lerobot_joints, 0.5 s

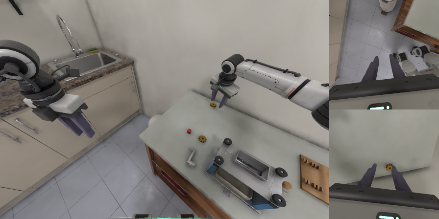R joints 83 36 -85 68 69 -83 -86, 633 -309 90, 22 -17 -96, 86 49 11, 53. L joints 113 68 -104 123 -79 91 -137, 369 291 177, 0 0 -100, -19 -98 0, 37. Torso joints 353. Base. Head 0 46. Camera 151 0 523, 70 0 -72, 0 -100 0
{"right_j1.pos": 82.9, "right_j2.pos": 36.1, "right_j3.pos": -84.8, "right_j4.pos": 68.3, "right_j5.pos": 69.0, "right_j6.pos": -83.2, "right_j7.pos": -85.7, "right_grip.pos": 41, "left_j1.pos": 112.9, "left_j2.pos": 67.9, "left_j3.pos": -104.3, "left_j4.pos": 122.6, "left_j5.pos": -79.1, "left_j6.pos": 91.3, "left_j7.pos": -137.5, "left_grip.pos": 29, "t1.pos": 352.7, "forward.pos": 0.0, "left.pos": 0.0, "turn_left.pos": 0.0, "pan.pos": 0.0, "tilt.pos": 45.9}

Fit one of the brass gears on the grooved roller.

{"right_j1.pos": 81.6, "right_j2.pos": 27.1, "right_j3.pos": -88.9, "right_j4.pos": 49.9, "right_j5.pos": 68.2, "right_j6.pos": -73.3, "right_j7.pos": -116.7, "right_grip.pos": 41, "left_j1.pos": 112.6, "left_j2.pos": 68.0, "left_j3.pos": -104.5, "left_j4.pos": 122.7, "left_j5.pos": -79.4, "left_j6.pos": 91.0, "left_j7.pos": -137.5, "left_grip.pos": 29, "t1.pos": 355.5, "forward.pos": 0.0, "left.pos": 0.0, "turn_left.pos": 0.0, "pan.pos": -0.2, "tilt.pos": 45.9}
